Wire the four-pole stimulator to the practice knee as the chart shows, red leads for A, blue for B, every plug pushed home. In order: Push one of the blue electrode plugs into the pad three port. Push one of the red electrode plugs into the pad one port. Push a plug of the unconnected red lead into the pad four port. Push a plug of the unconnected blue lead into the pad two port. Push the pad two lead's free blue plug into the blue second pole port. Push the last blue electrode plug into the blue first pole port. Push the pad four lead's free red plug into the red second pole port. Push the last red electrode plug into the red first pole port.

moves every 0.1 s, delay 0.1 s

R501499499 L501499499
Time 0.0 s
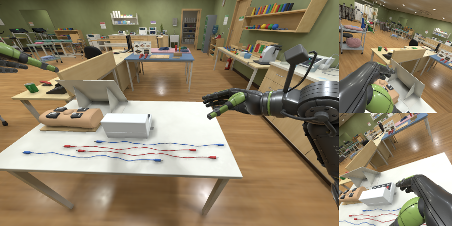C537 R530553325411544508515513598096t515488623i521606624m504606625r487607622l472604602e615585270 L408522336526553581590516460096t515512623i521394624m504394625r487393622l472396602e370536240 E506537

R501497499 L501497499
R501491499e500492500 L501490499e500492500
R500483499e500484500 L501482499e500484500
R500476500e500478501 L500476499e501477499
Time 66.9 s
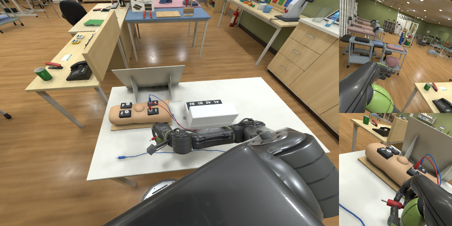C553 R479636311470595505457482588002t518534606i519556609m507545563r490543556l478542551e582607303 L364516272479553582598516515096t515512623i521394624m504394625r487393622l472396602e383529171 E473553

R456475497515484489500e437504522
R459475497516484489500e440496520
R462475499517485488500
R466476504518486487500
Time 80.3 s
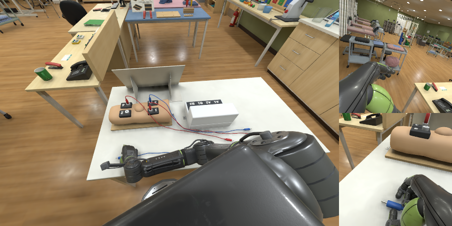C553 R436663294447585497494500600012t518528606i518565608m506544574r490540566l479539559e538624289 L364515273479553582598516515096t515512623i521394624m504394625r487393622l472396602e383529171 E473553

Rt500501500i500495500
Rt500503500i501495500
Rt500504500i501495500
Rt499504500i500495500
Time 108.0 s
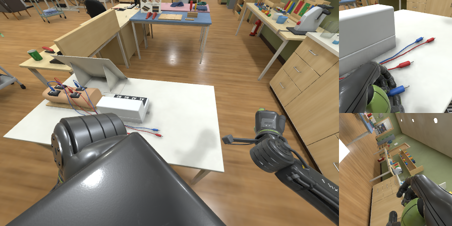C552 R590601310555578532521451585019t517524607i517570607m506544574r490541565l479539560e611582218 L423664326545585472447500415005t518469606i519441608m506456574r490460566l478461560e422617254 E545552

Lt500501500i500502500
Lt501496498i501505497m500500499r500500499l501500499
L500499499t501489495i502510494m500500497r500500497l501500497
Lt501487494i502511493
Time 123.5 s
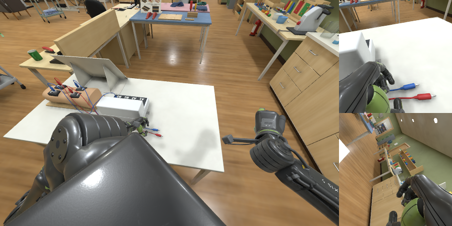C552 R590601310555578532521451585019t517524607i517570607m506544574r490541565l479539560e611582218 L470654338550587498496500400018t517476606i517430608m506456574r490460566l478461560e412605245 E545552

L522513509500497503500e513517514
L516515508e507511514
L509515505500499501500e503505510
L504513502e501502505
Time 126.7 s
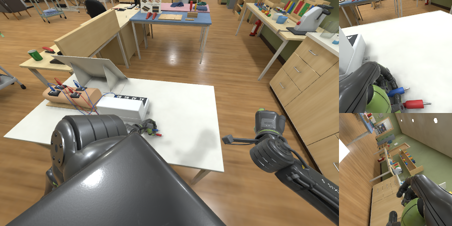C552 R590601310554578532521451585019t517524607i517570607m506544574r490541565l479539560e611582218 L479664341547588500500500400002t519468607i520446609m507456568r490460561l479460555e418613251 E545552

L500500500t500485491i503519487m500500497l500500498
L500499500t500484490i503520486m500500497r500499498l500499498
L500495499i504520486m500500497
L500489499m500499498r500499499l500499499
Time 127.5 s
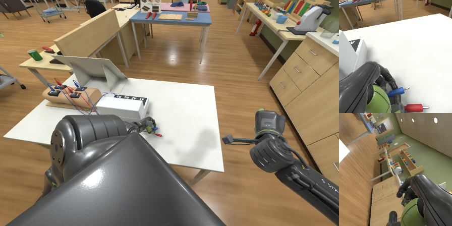C552 R590601310554578532521451585019t517524607i517570607m506544574r490541565l479539560e611582218 L478656341546589500500500400002t519468608i519446609m507455562r490459556l478459551e417612250 E545552

L498482501506494516500t500493495e506505503
L494477504508492521500t500492495i502514492e507508508
L491474507509490523500t500490493i502515490e507510516
L489473509510489524500t501488493i503517489e512513520
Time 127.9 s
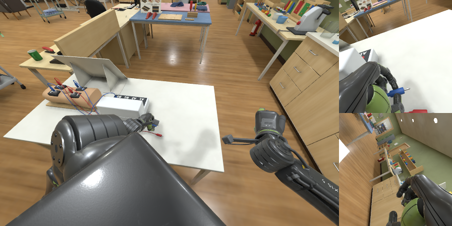C552 R589601310555578532521451585019t517524607i517570607m506544574r490541565l479539560e611582218 L476649343526596511507509401002t519468608i520446610m507455562r490457556l478458551e419614252 E545552

L488472509510488524500t501487492i504518488e519516519
L487472509509488524500t501485490i504519486e523518520
L485473509509487523500t501483489i505520485e523517522
L485473510509487523500e524516521
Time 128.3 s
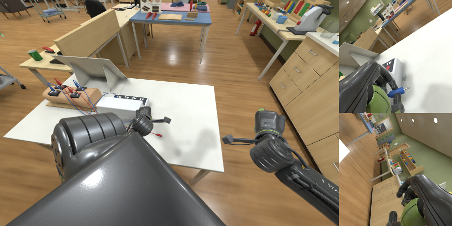C552 R589601310554578532521451585019t517524607i517570607m506544574r490541565l479539560e611582218 L470638347489596526518528406002t519468608i519446610m507455562r490457556l478458551e425620260 E545552

L484474511509486523500e526514519
L483474511509485522500e522511521
L482475511509484521500e520509520
L481474511510484521500e521508518
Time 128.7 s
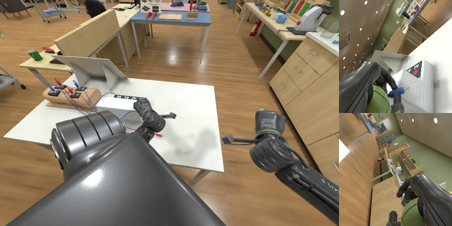C552 R589601310554578532521451585019t517524607i517570607m506544574r490541565l479539560e611582218 L460625353449580533525550417002t519468608i519446609m507455562r490457556l478458551e437627271 E545552

L480474512509483520500e521506518
L478473512508482518500e518504521
L476472514508480517500t500485491i504519487e522504521
L473473515507479516500t500490493i503515490e522503524
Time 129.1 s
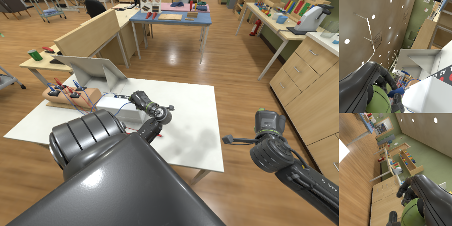C552 R589601310554578532521451585019t517524607i517570607m506544574r490541565l479539560e611582218 L451614358425560526528566430002t519468608i519446609m507455562r490457556l478458551e444629277 E545552

L470473516502478512500t500489493e523500529
L467473517498477507500t500490494i503515491e529498534
L467477517492478502500t500492495i503513492e534495537
L470483516485481497500t500490493i503515490e534491538
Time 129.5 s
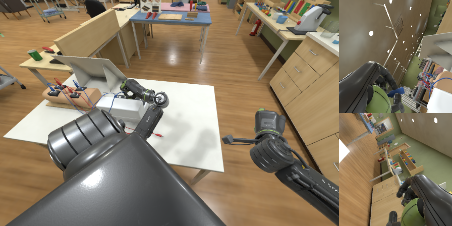C552 R589601310554578532521451585019t517524607i517570607m506544574r490541565l479539560e611582218 L436601365411545495540573444002t519468608i519446610m507455562r490457556l478458551e459628293 E545552

L474490515480485492500t500488492i503516489e525487538
L478497513478489490500t500486491i504518487
L481502512476493489500t500485490i504519486e517485530
L485507511475496488500t501483489i504520485e521485525
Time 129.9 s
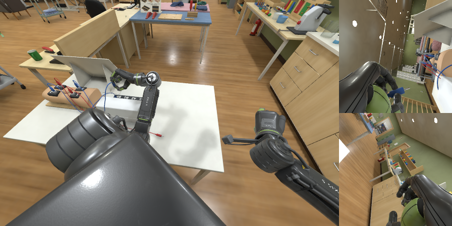C552 R589601310554578532521451585019t517524607i517570607m506544574r490541565l479539560e611582217 L426598369419548466558553438002t519468608i519446610m507455562r490457556l478458551e466624305 E545552

L488512512475498488500e515486523
L490517513475500490500
L491525516478501491500
L493536522485501494500
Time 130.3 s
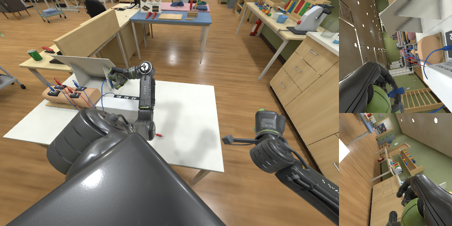C552 R589601309554578532521451585019t517524607i517570607m506544574r490541565l479539560e611582217 L420605375430541442567511426002t519468608i519446610m507455562r490457556l478458551e472616317 E545552

L496542527492501497500
L498543529
L500538524
L500529517
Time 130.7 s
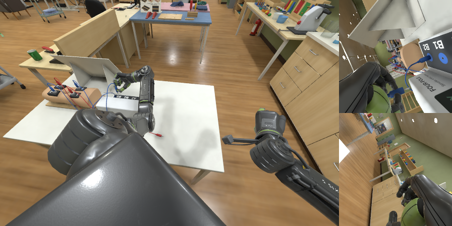C552 R589601309554578532521451585019t517524607i517570607m506544574r490541565l479539560e611582217 L419623387431537438567499426002t519468608i519446610m507455562r490457556l478458551e471610324 E545552

L500517509
L500506502
L501500499501501499500t501485490i504519486
Lt500490493i503515490
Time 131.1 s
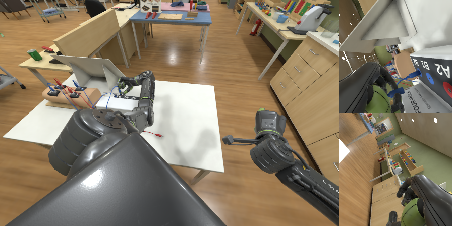C552 R589601309554578532521451585019t517524607i517570607m506544574r490541565l479539560e611582217 L419630390431538438567500425002t519468608i519446610m507455562r490457556l478458551e470609325 E545552

L500498499t500493495i503512492
hold
hold
L500498500
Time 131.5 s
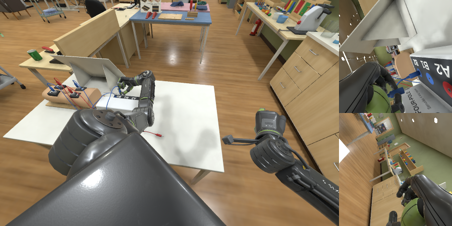C552 R589601309554578532521451585019t517524607i517570607m506544574r490541565l479539560e611582217 L419630391431538439566500425002t519468608i519446610m507455562r490457556l478458551e470609326 E545552

hold
hold
hold
L501505499
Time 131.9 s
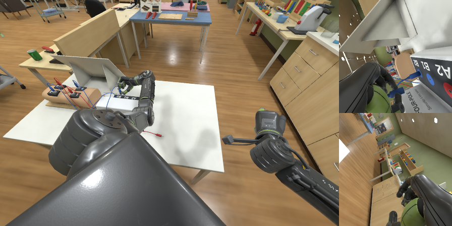C552 R589601309554578532521451585019t517524607i517570607m506544574r490541565l479539560e611582217 L419630391431538439566500425002t519468608i519446610m507455562r490457556l478458551e470609326 E545552

L502512499501500498500
L502514499
L502513499501500497500
L501511499501500497500
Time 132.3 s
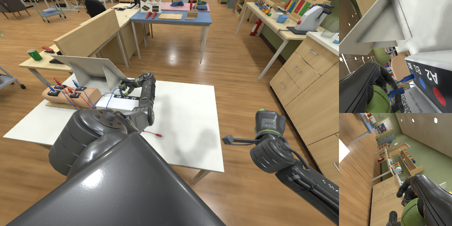C552 R589601309554578532521451585019t517524607i517570607m506544574r490541565l479539560e611582217 L420636391432541439566499425002t519468608i519446610m507455562r490457556l478458551e471608326 E545552

L501510499501500498500
L500505498501500499500
hold
hold
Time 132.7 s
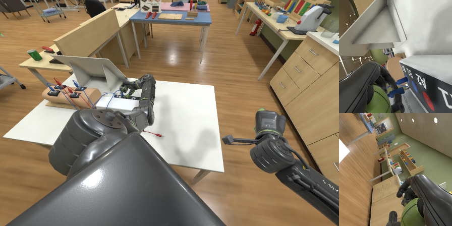C552 R589601309554578532521451585019t517524607i517570607m506544574r490541565l479539560e611582217 L420639391433543440566498425002t519468608i519446610m507455562r490457556l478458551e470608326 E545552

L500499499
hold
hold
L501500498
L501502498
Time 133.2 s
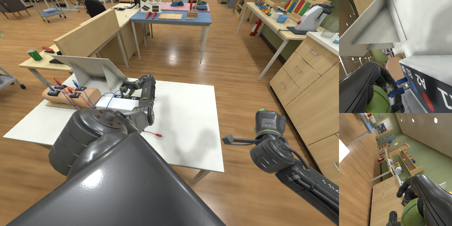C552 R589601309554578532521451585019t517524607i517570607m506544574r490541565l479539560e611582217 L420639391433543440566498425002t519468608i519446610m507455562r490457556l478458551e470608326 E545552

L501503498
L500503498
L500502498
L500502498
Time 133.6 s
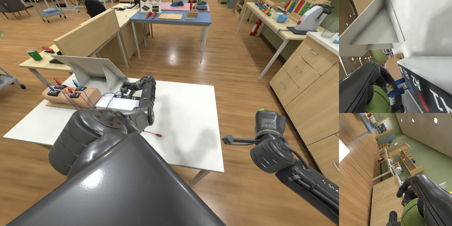C552 R589601309554578532521451585019t517524607i517570607m506544574r490541565l479539560e611582217 L420641391433543440566498425002t519468608i519446610m507455562r490457556l478458551e470608326 E545552

L500502499
L500501499
L500500499
hold
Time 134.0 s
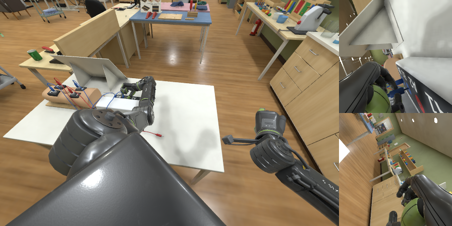C552 R589601309554578532521451585019t517524607i517570607m506544574r490541565l479539560e611582217 L420642391433543440566498425002t519468608i519446610m507455562r490457556l478458551e470608327 E545552

L500499498
hold
Lt499491494i503514491
L500500498t499490493i503515490
